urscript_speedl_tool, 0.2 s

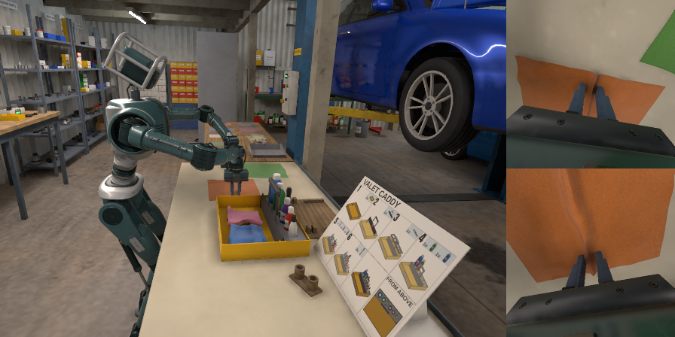R -61 574 1339, 0 100 0, 99 0 17, 20. L -97 574 1537, 0 100 -1, 98 1 17, 21. Base. Camera 588, 1 31 95, 100 -4 0

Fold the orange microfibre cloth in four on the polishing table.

speedl(in_tool([0.000, -0.002, 0.005, -0.01, 0.00, 0.00]), a=5) # right
rq_move(216) # right
speedl(in_tool([0.004, -0.001, 0.000, 0.00, 0.00, 0.00]), a=5) # left
rq_move(214) # left
set_base([0.000, 0.000, 0.00])
